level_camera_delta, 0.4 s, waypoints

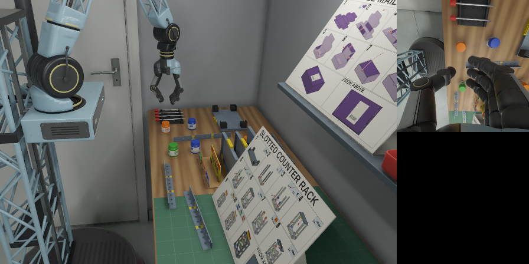R -120 522 1352, 0 100 0, 99 0 16, 25, tips 0 -28 176, 30 19 178, 0 19 178, -30 19 178. Base. Camera 1509, 1 45 89, 100 -3 0

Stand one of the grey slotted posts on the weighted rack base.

R510528484500543500492t500508500i500499500m500499500r500499500 B500500500
